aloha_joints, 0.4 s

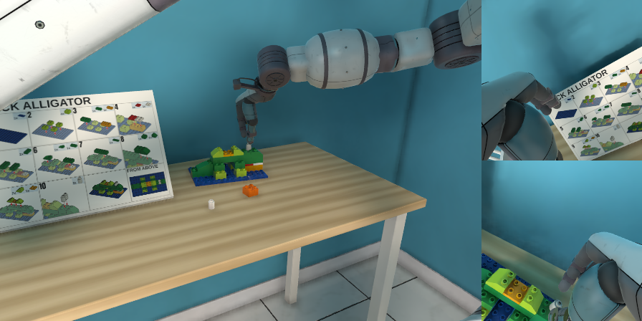R joints 65 37 -79 95 22 -72 79, 737 -128 863, 5 -3 -100, 98 -21 5, 14, tips 21 34 153, 23 83 155, 9 53 85. L joints 33 53 -3 112 50 -89 20, 637 451 1134, 0 0 -100, -100 0 0, 119, tips 21 14 152, 30 -130 154, 6 -130 154. Torso joints 561. Base. Camera -151 461 1199, 78 -50 -37, -53 -85 1
[0.577, 0.931, -0.056, 1.961, 0.877, -1.547, 0.343, 1.00, 0.021, 0.014, 0.152, 0.030, -0.130, 0.154, 0.006, -0.130, 0.154, 1.128, 0.642, -1.377, 1.665, 0.392, -1.263, 1.374, 0.12, 0.021, 0.034, 0.153, 0.023, 0.083, 0.155, 0.009, 0.053, 0.085, 0.561, 0.000, 0.000, 0.000]

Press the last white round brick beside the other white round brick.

[0.576, 0.930, -0.057, 1.959, 0.876, -1.546, 0.343, 1.00, 0.021, 0.014, 0.152, 0.030, -0.130, 0.154, 0.006, -0.130, 0.154, 1.135, 0.648, -1.432, 1.780, 0.414, -1.154, 1.219, 0.13, 0.021, 0.034, 0.153, 0.023, 0.084, 0.155, 0.009, 0.054, 0.091, 0.561, 0.000, 0.000, 0.000]
